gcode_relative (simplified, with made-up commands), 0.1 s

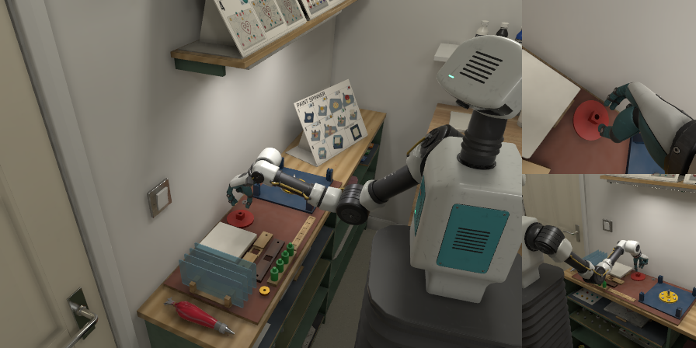R 607 -358 86, 0 0 -100, 98 -17 0, 38, tips 15 20 124, 24 74 125, 6 74 125, -10 40 66, -21 39 59. Base. Camera 192 762 970, 24 -81 -54, -96 -28 -1

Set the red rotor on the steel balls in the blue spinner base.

G91 G1 X0.0 Y0.0 Z0.0 A0.0 B0.0 C0.0 S38.2
